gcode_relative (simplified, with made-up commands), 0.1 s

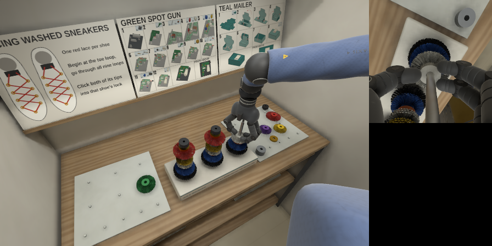R 642 -3 946, -3 -2 -100, -55 -84 3, 22, tips 0 -25 158, 15 19 160, -15 20 160. Base. Camera 65 141 1542, 72 13 -68, 15 -99 -2

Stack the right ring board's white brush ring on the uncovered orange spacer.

G91 G1 X-0.5 Y-0.4 Z0.7 A0.0 B0.0 C0.0 S23.7
M100 (thumb) 0.0 -3.0 0.0
M100 (index) 0.0 2.1 -1.0
M100 (middle) 0.0 2.1 -1.0
